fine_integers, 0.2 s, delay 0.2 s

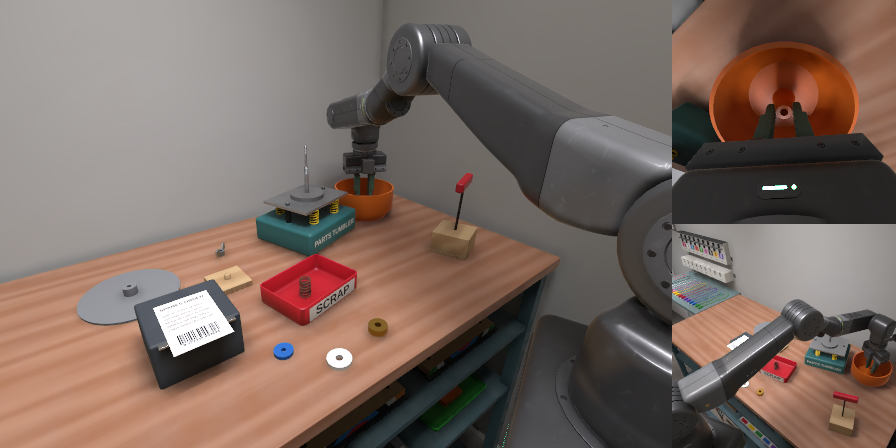R 647 -487 52, -1 -1 -100, -71 -70 1, 25. Base. Camera 183 348 402, 50 -76 -42, -83 -56 0
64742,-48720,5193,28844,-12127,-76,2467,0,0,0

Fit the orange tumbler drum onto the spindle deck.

64779,-48820,6528,28841,-12127,-46,21,-5,-9,1
